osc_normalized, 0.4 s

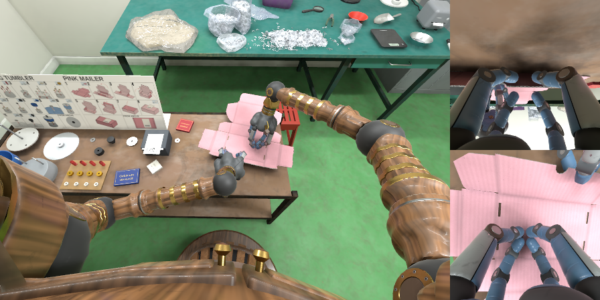R 661 -70 24, -37 14 -92, 68 72 -16, 14, tips 0 -16 179, 17 0 179, 0 17 179, -15 0 178. L 539 39 52, 70 -2 -71, -48 73 -50, 44, tips 0 32 179, 31 0 179, 0 -32 179, -32 0 179. Base. Camera 103 10 856, 51 7 -85, 14 -99 0

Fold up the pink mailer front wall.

[-0.022, 0.014, -0.058, 0.000, 0.000, 0.000, 0.86, 0.000, 0.000, 0.000, 0.000, 0.000, 0.000, 0.000, 0.000, 0.000, -0.006, -0.001, 0.000, 0.000, 0.000, 0.000, 0.000, 0.000, 0.000, 0.55, 0.000, 0.000, 0.000, 0.000, 0.000, 0.000, 0.000, 0.000, 0.000, 0.000, 0.000, 0.000, 0.000, 0.000, 0.000]
